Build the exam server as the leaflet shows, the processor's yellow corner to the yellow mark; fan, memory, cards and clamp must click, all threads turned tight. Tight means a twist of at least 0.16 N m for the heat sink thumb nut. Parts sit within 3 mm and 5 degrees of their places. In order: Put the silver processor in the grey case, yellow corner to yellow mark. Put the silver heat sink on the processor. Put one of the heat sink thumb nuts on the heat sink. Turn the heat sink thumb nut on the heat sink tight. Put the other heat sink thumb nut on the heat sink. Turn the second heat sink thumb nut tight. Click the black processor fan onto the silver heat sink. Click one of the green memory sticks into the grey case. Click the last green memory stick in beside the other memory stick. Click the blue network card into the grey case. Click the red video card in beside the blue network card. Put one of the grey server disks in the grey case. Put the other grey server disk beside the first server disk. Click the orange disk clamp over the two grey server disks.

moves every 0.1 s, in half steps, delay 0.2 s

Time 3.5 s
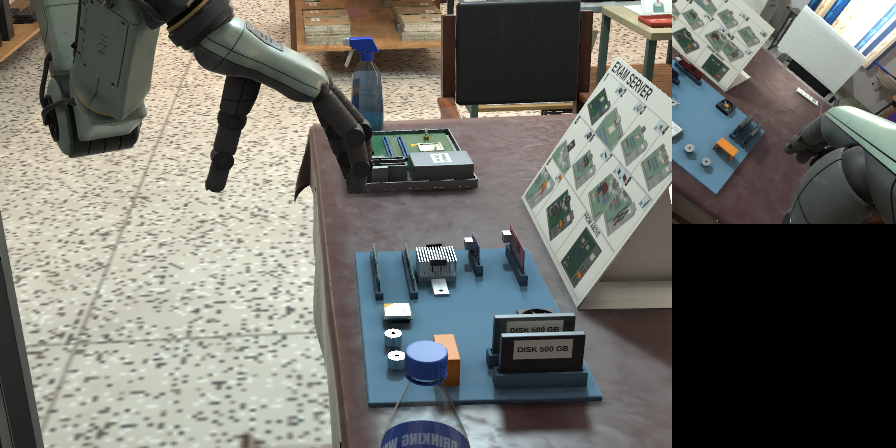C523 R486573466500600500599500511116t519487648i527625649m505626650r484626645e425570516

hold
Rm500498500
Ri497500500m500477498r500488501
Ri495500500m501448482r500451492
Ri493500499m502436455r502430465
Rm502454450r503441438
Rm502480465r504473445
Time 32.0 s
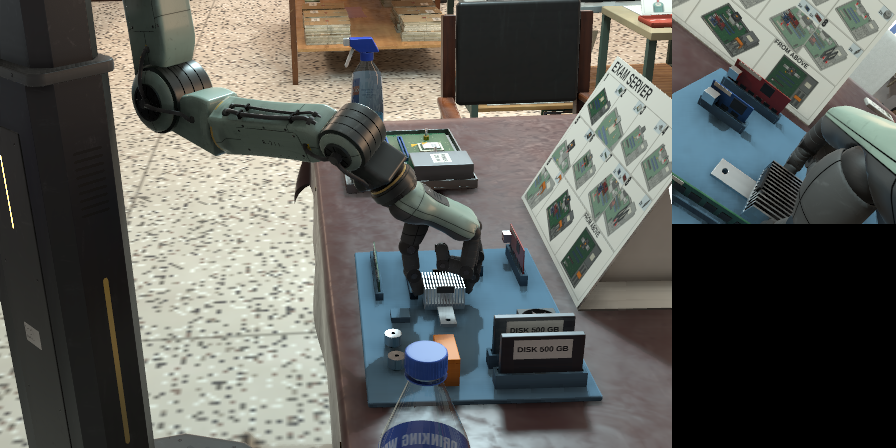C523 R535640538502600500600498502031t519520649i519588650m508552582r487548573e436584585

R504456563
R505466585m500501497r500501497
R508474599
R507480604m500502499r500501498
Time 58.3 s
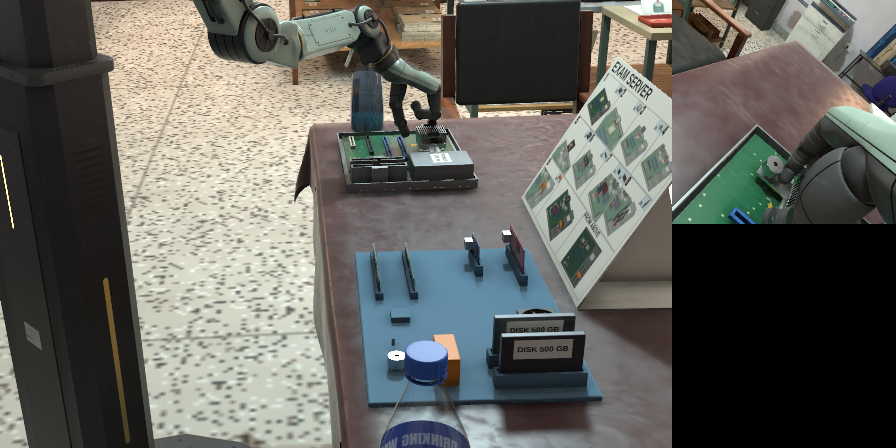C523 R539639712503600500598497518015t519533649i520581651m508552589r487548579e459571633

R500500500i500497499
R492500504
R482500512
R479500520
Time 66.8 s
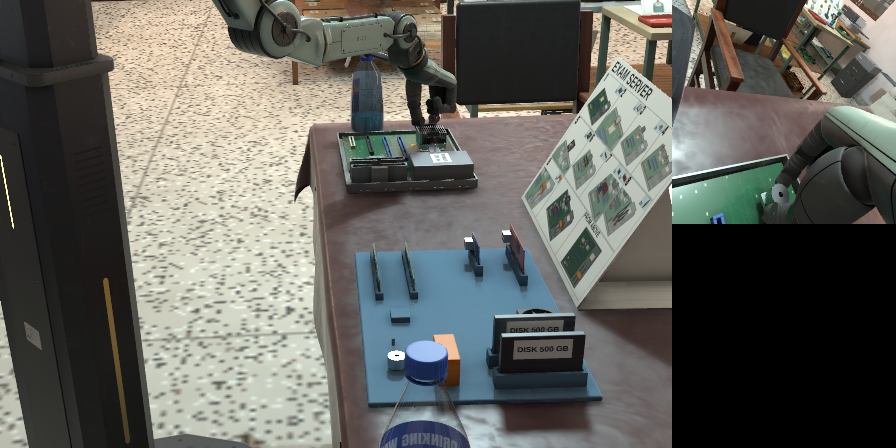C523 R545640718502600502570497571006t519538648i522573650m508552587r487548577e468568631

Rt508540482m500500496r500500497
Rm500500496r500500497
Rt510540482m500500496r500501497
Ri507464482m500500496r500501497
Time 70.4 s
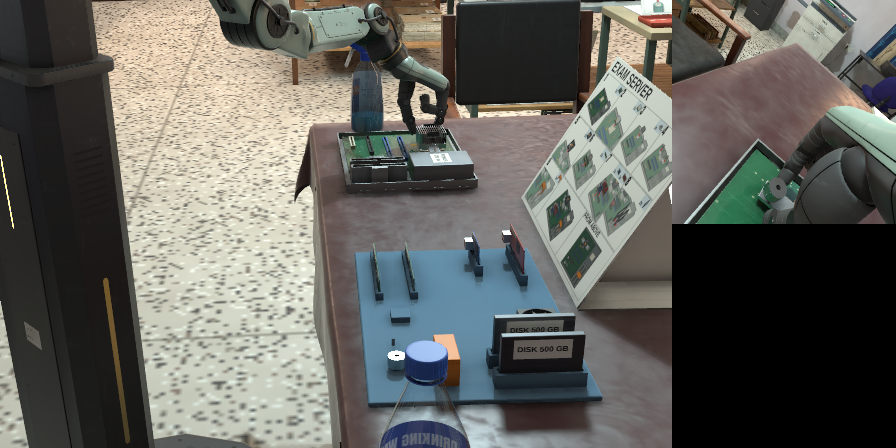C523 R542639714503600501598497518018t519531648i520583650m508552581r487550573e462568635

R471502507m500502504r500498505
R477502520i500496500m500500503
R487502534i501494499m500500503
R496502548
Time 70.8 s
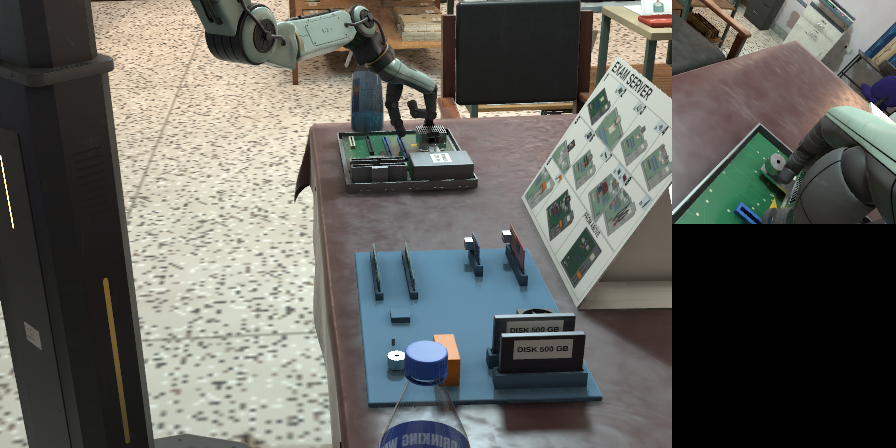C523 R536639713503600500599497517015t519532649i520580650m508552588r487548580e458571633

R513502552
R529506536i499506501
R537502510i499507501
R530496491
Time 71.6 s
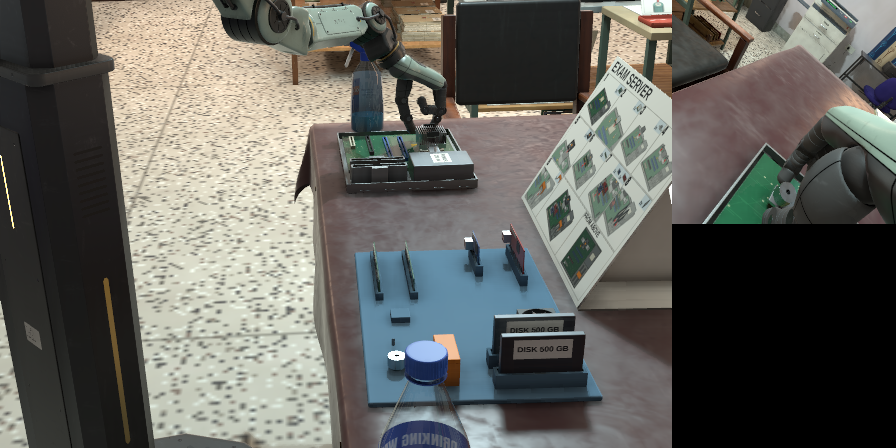C523 R543639718503600501598497518016t519532649i520583650m508552589r487548580e464565639

R513500506500486500500i500497499
R503500502500476500500
R500498500500470500500
R500498500500468500500
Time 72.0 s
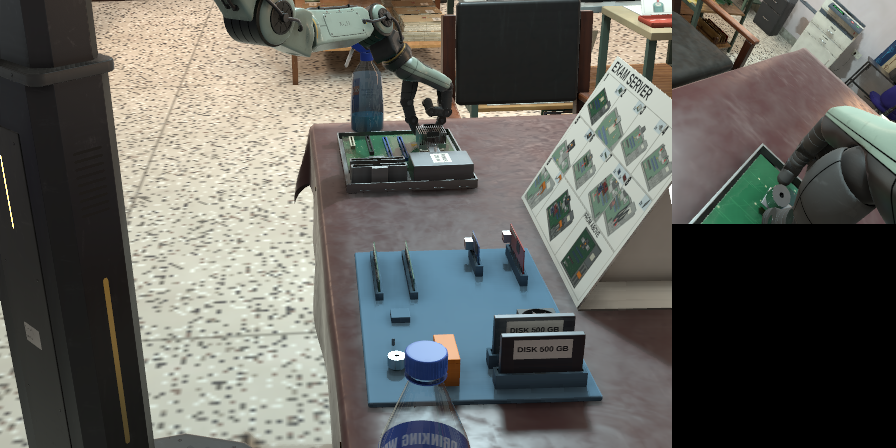C523 R545640719502600501596497528015t519532649i520579650m508552589r487548580e465565638

R500500500502468501500
R500500500502470501500
R501500498500470500500
R500500500500468500500
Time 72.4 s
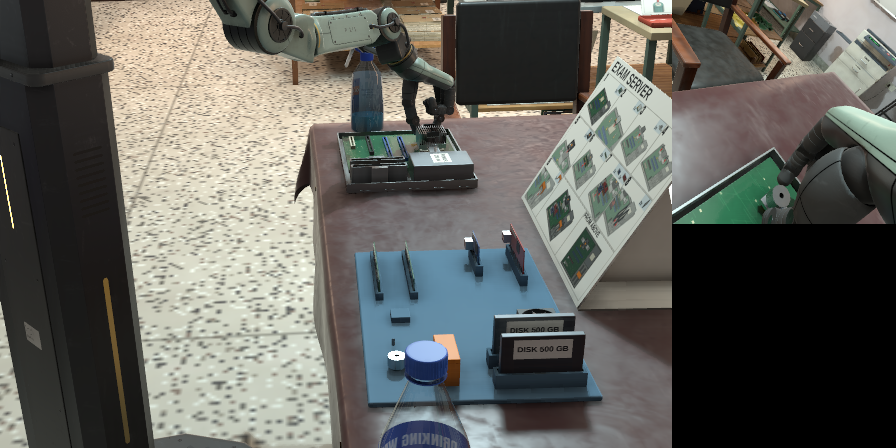C523 R545640719502600501586498550015t519532649i520579650m508552589r487548580e466567634

R500500500502468501500
R500500500503472499500
R501500498500484500500
R501500498500494500500
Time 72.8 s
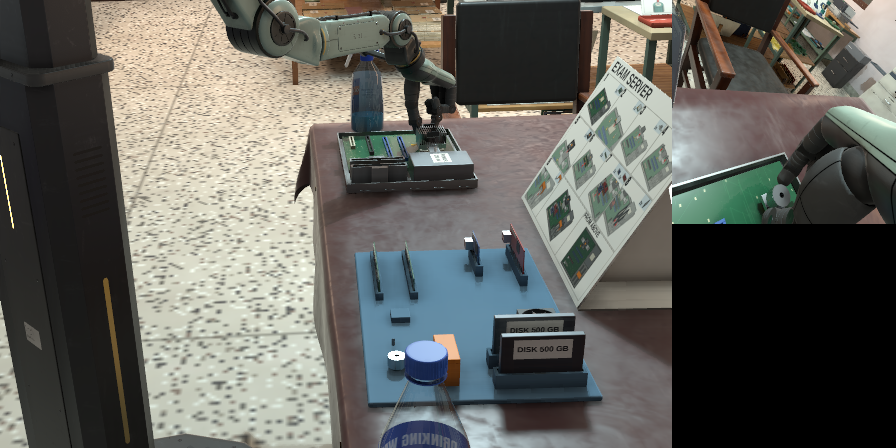C523 R545640719502600502571497570015t519532649i520579650m508552589r487548580e468568631

hold
Rt500502500i500499500
Rt500505500i500496500
hold
Rt500505500i500496500
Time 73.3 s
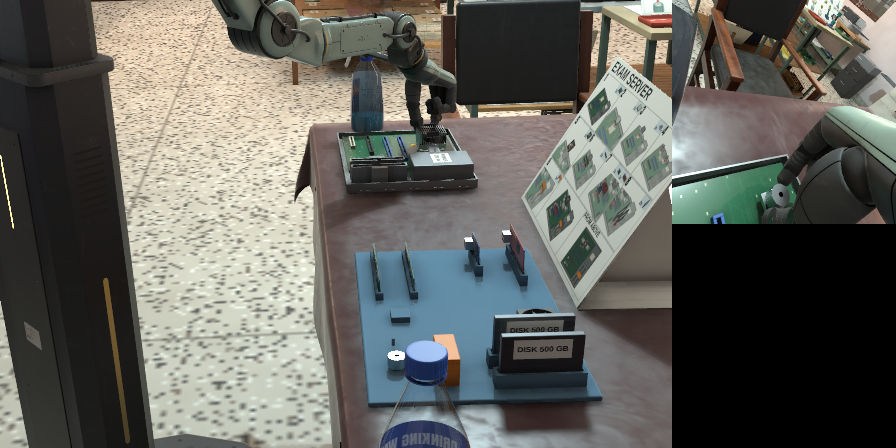C523 R545640718502600502570497571013t519534649i520578650m508552589r487548580e468568631

Rt500499500i500496500
Rt500499500i500496500
Rt501508498i501494498
Rt503524492i504480492m500500497r500501497
Rt504538485i506467485m500500496r500500496
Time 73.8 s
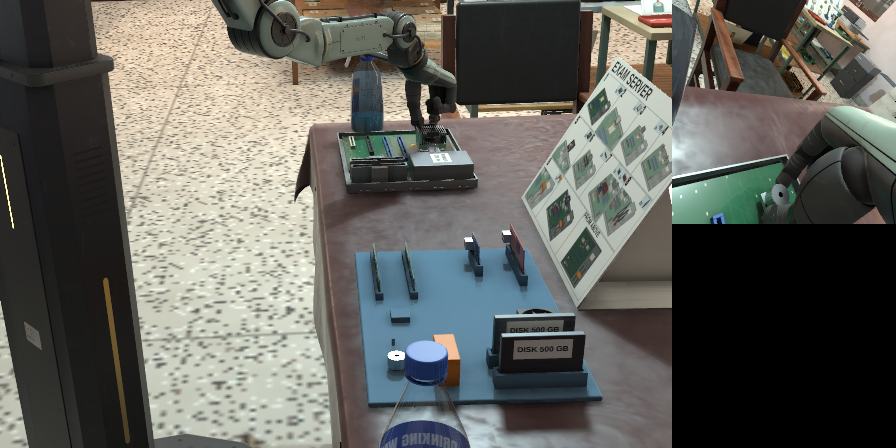C523 R545640719502600502570497571009t519535649i521574650m508552589r487548580e468568631

Rt505540482i507464482
Rt505539483i506464482m500500496r500500497
Rm500500496r500500497
Rm500500496r500500497
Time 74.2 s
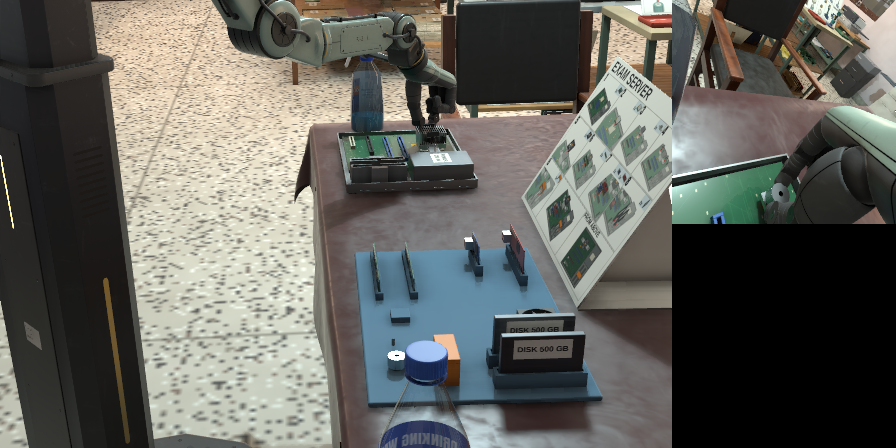C523 R545640718502600502570497571005t519538648i522573649m508553584r487548575e468568631

Rm500500496r500501497
Rm500500496r500501497
hold
Rm500501497r500501497
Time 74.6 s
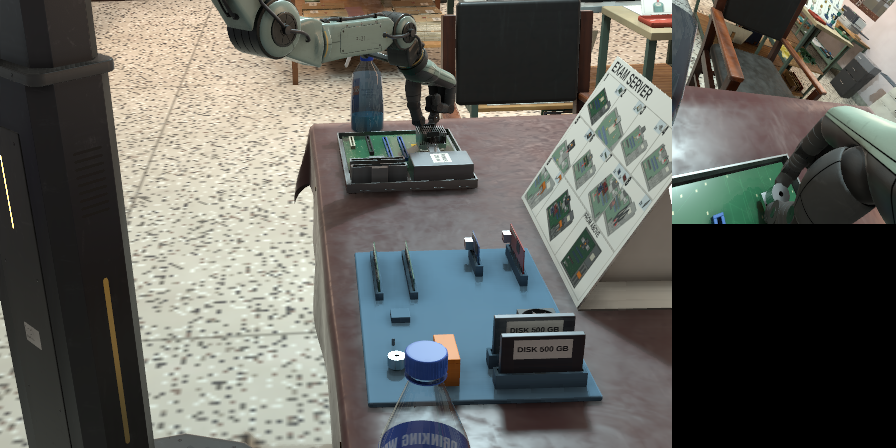C523 R545640718502600502570497571005t519538648i522573649m508553579r487549571e468568631

hold
hold
R499498502500520500500m500501499r500502498
R499500502499540502500
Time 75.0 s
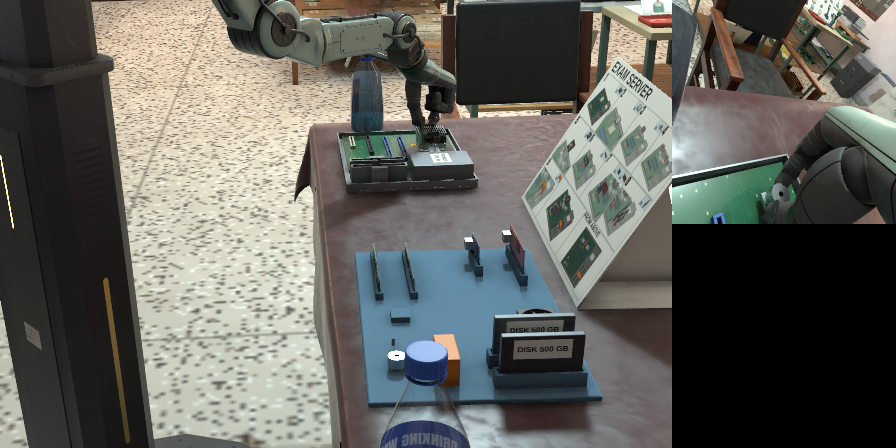C523 R545640718502600502570497571006t519538648i522572649m508554577r487550569e468568631

R500500500500548500500
R500498500501548498500
R501498498500534500500t511539483
R501498498498514499500
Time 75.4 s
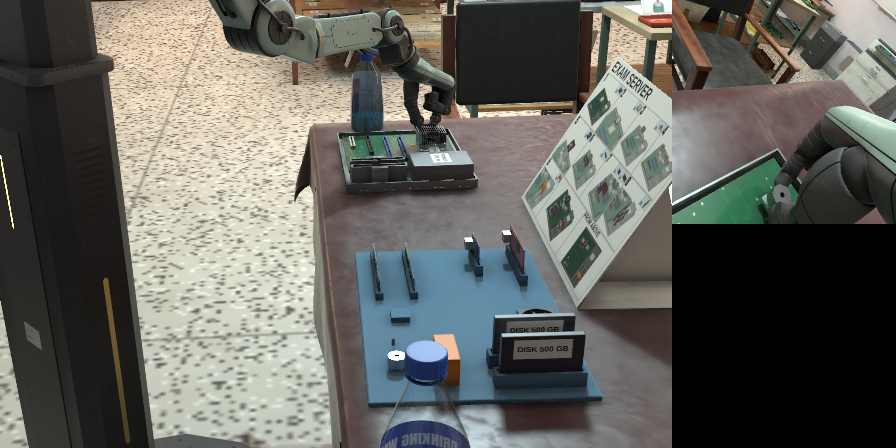C523 R545640719502600502590497544005t513539648i523572649m508554576r487552567e465567635

R502498497498504499500t516539483
hold
hold
R499498502500512500500
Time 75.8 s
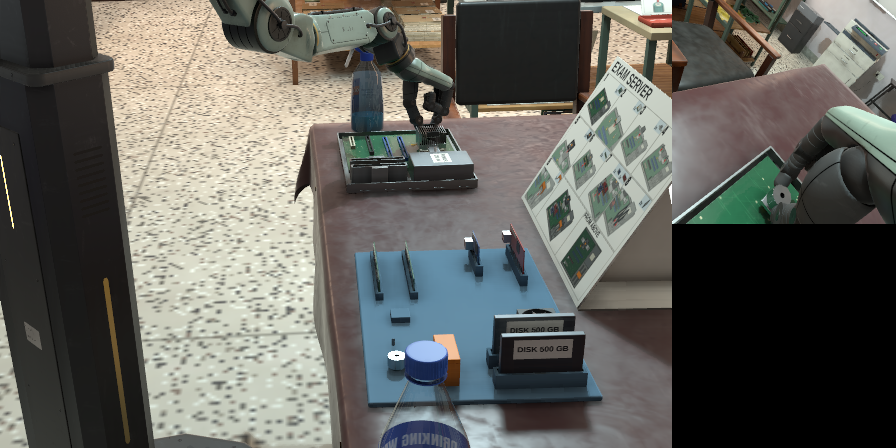C523 R545640718503600501592497538005t514539648i522572649m508554576r487552567e465567636

R498498503500530500500
R498498503500530500500
R499498504
R498498503500504500500t516539482i506466483
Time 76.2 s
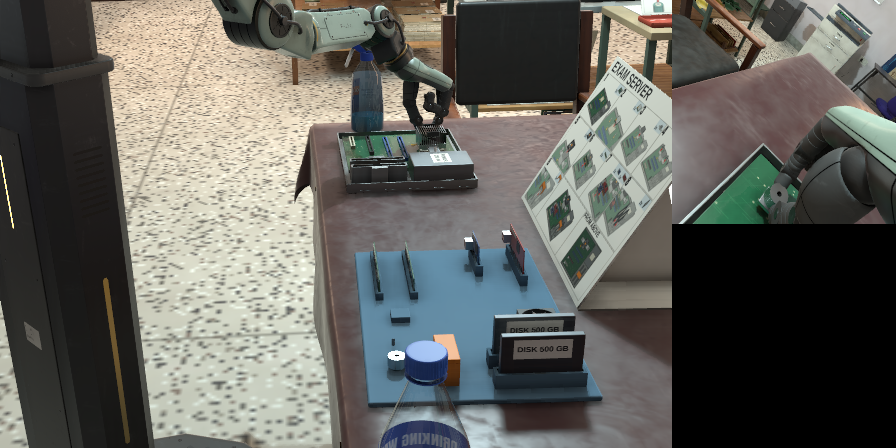C523 R545640718503600501598497522005t514539648i522571649m508554576r487552567e465565639

R497498505
R499498504
hold
R498498503500512500500
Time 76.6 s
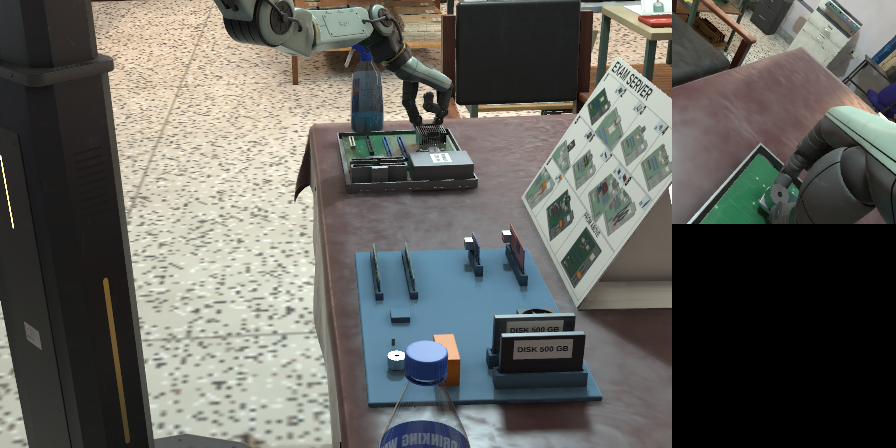C523 R545640718503600501598497521005t514539648i522571649m508554576r487552567e465565639

R498498503500532500500t517540482i506467484
R499498504500530500500
R499498504500514500500
hold
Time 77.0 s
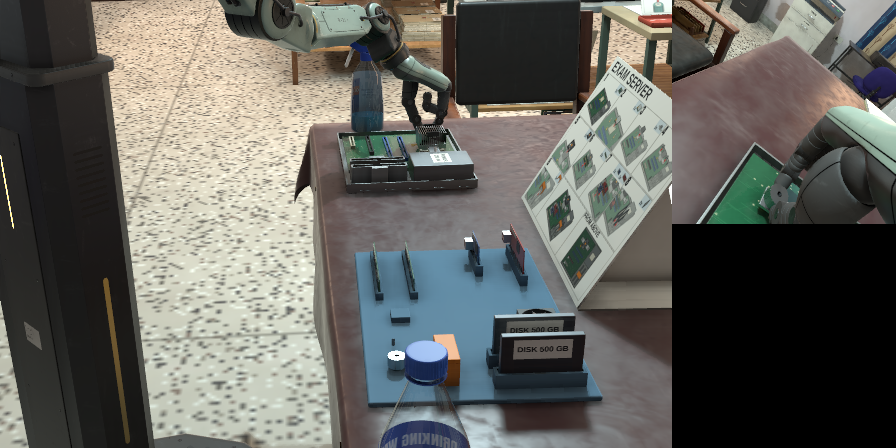C523 R545640718503600500600497506005t514539648i522571649m508554576r487552567e466562643

Rt518540482
Rt518538483i505468484
Rt509519494i502484494
Rt499500500i499500500
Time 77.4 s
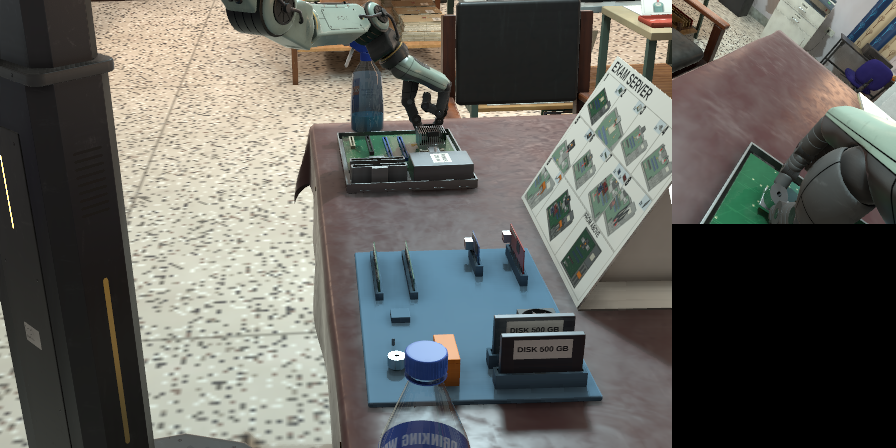C523 R545640718503600500600497505005t515539648i523571649m508554576r487552567e466561644

Ri500501500
Rt501500500
Rt502500500i500501500
Ri500501500
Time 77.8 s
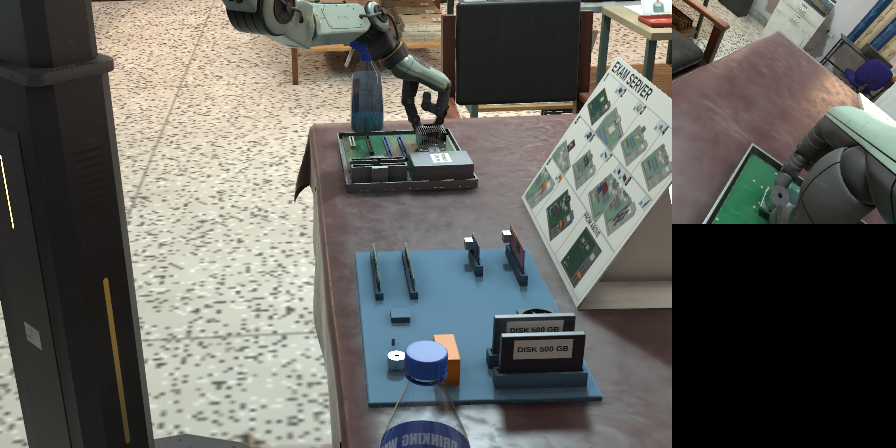C523 R545640718503600500600497504009t512536648i522573650m508554576r487552567e466561644

R499500502500490500500t503496500i499505500m500500501r500499501
R499500502500476500500t505495500i498506500m500499506r500498506
R498502499500468500500t506496500m500498509r500496508
R501500498500468500500t504499500m500498509r500497508
R501500498502468501500r500499506
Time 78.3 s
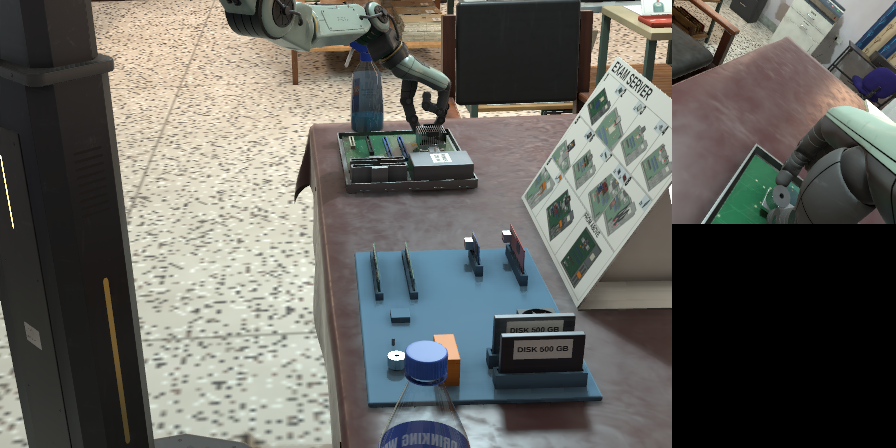C523 R545639719503600500598497520016t518531648i521580650m508553581r487549572e465564640

R500500500502468501500t500501500m500499504r500500504
R501502498500470500500m499500503
R500500500500470500500r500500502
R500500500502468501500m500501502
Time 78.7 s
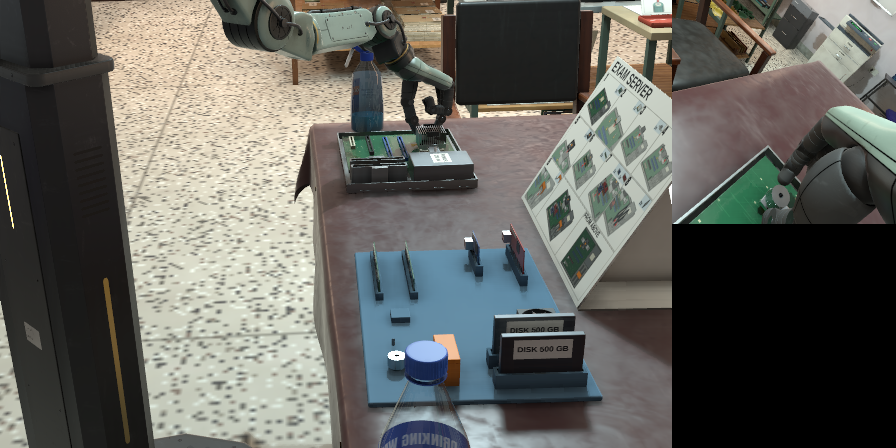C523 R545640718503600501591497540015t519532648i520580650m508551587r487548578e465567635

R500500500502468501500m500501501
R500498500500470500500
R501500498500470500500
R500500500502478501500
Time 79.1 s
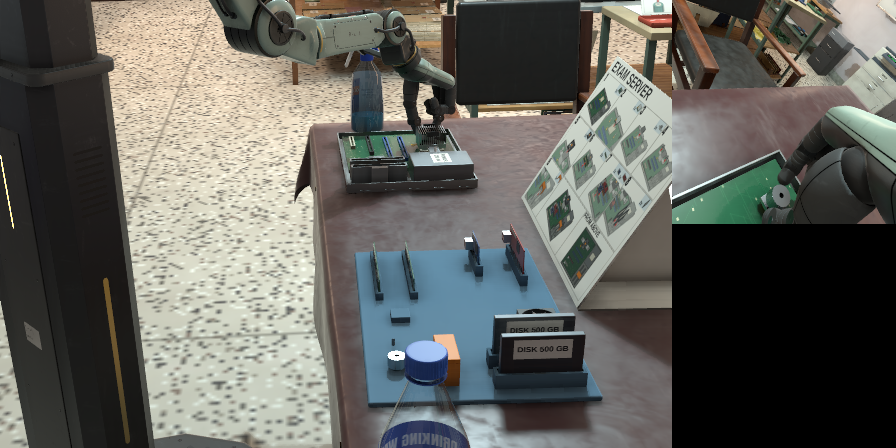C523 R545640719502600501579497561016t519532648i520580650m508552589r487548580e467568632

R500500500502490501500
hold
Rt500499500i499501500
Rt500503500i500498500
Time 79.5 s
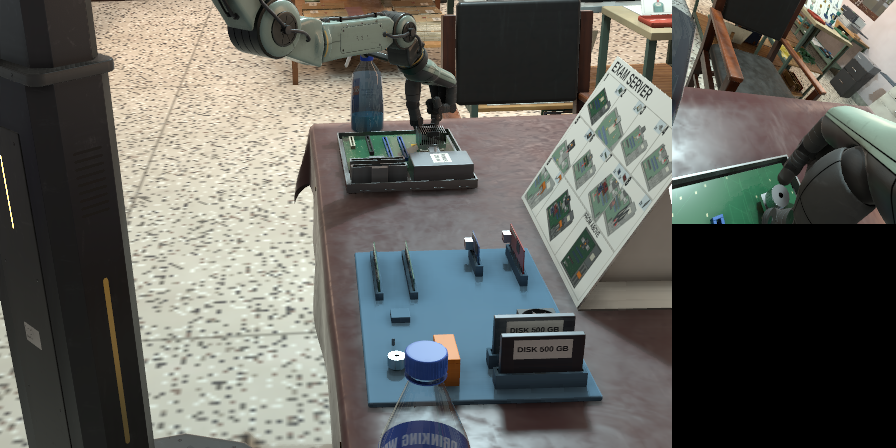C523 R545640719502600502570497571016t519532648i520581650m508552589r487548580e468568631

Rt500504500i500497500
Ri500496500
Rt500504500i500496500
Rt500499500i500496500
Rt500498500i500496500
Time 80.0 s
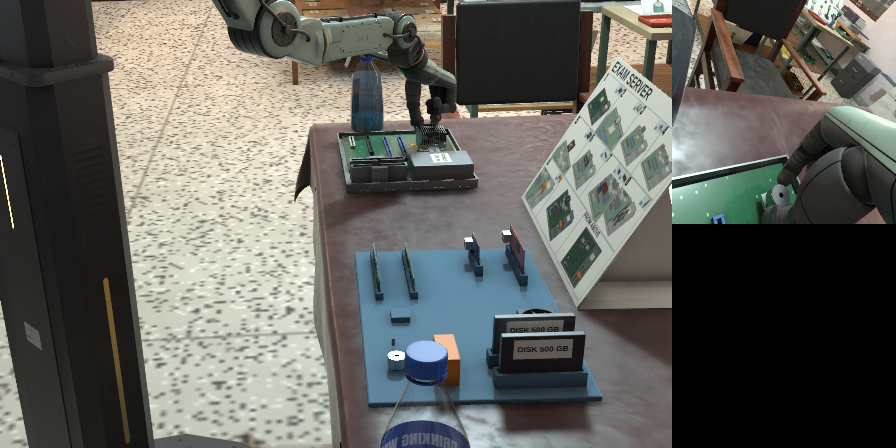C523 R545640719502600502570497571011t519535649i521577650m508552589r487548580e468568631

Ri500496500
Rt501500500i500501500
Rt502517496i503486495m500500498r500501498
Rt503531489i505472488m500500496r500500496
Rt504539484i507463482
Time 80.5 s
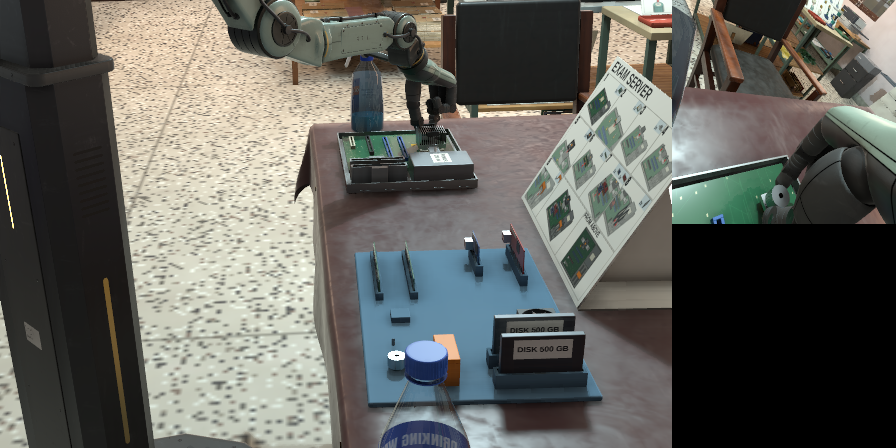C523 R545640719502600502570497571011t520534648i521574650m508553589r487548580e468568631

Rm500500496r500500496
Rt504537484m500500496r500500497
Rm500500496r500500497
Rm500500496r500501497
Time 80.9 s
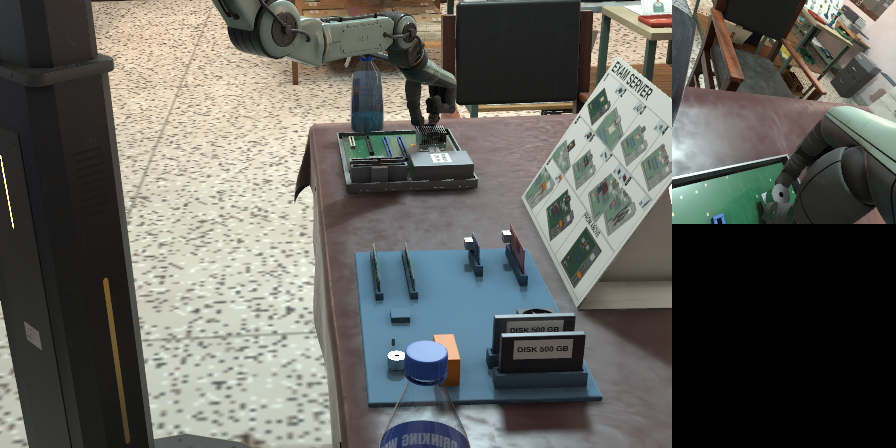C523 R545640719502600502570497571006t520538648i521572649m508553585r487549575e468568631

hold
Rm500500496r500501497
hold
Rm500500497r500501497
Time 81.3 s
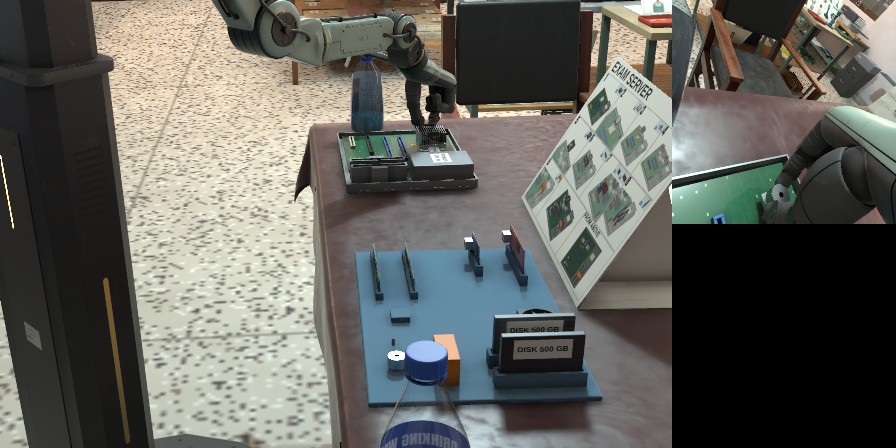C523 R545640719502600502570497571006t520538648i521572649m508553580r487549571e468568631

Rm500501498
hold
Rm500501499r500501499
hold
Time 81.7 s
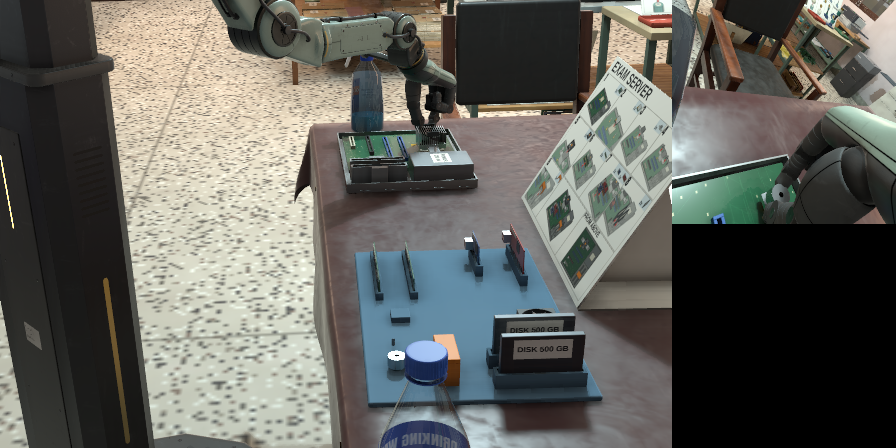C523 R545640719502600502570497571007t520538648i521572649m508554576r487551568e468568631

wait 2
R499498502500520500500
R499498502499540502500
R500498500500546500500
R500498500499546497500
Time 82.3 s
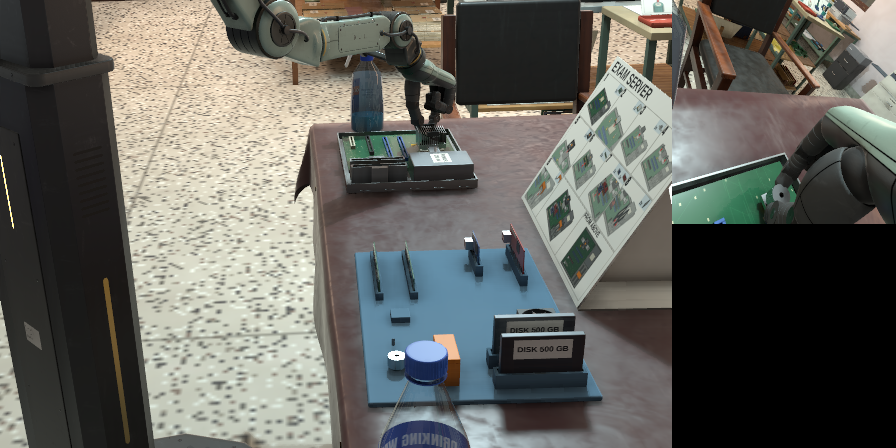C523 R545640719501600502580498560006t518538648i522572649m508554576r487551568e467568633

R501498498498534499500
R501498498500516500500t511537484
hold
hold
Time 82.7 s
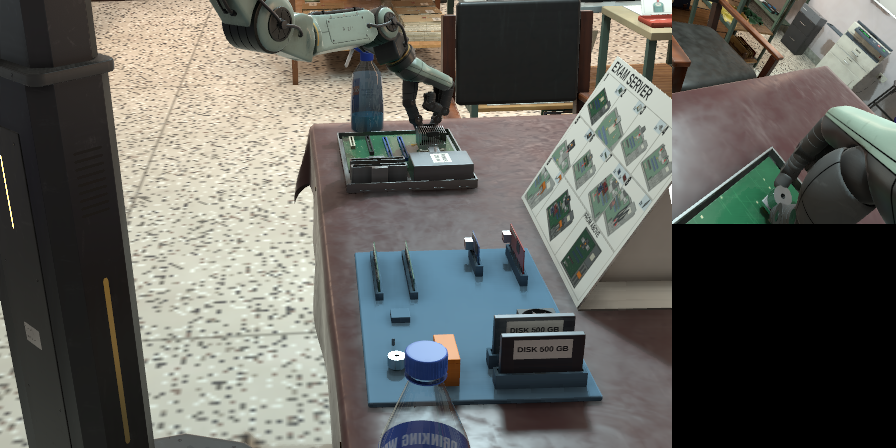C523 R545640719502600502592497538006t513538647i522571649m508554576r487551568e465567636

R501498498498518499500t514537484
R499498497498534499500
R499498497498526499500
Rt516538484i506466483
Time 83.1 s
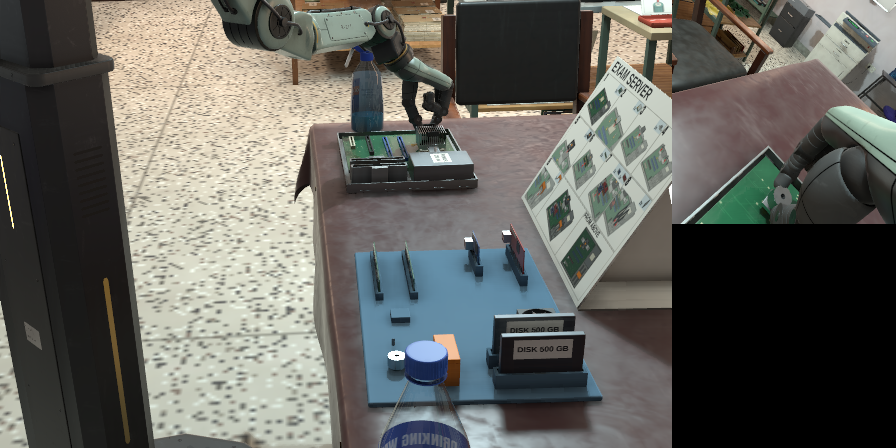C523 R545640719503600501597497526005t512538647i523571649m508554576r487551568e465565639

R501498496499502502500
hold
Rt518538483
R499498497500504500500
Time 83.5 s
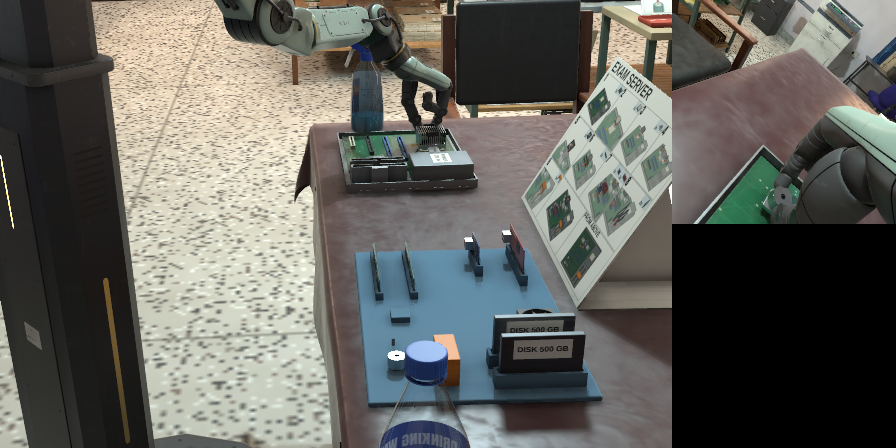C523 R545640719502600501598497522006t513538647i522571649m508554576r487551568e465564640

R499498497500520500500
R499498497500534500500
R499498497498526499500t518539483i506467484
hold
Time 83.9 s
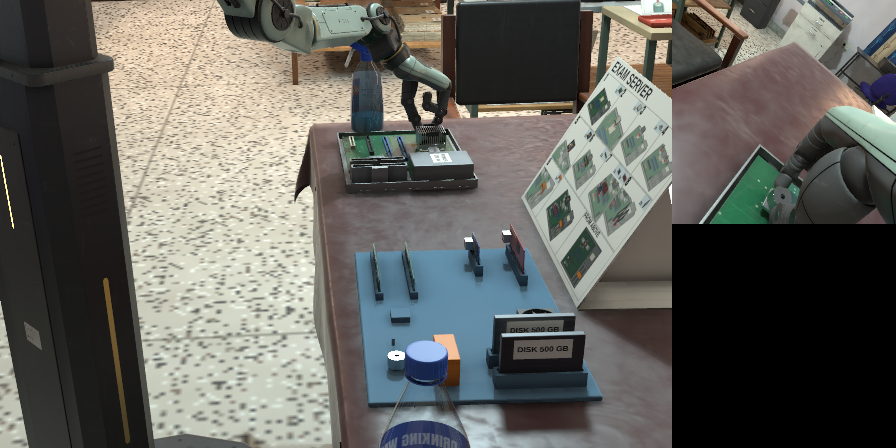C523 R545640719503600501600497508006t513538647i522571649m508554576r487551568e466562643

hold
Rt515529489i504475489
R499498497499502502500t505511497i501491497
Rt499500500i499500500
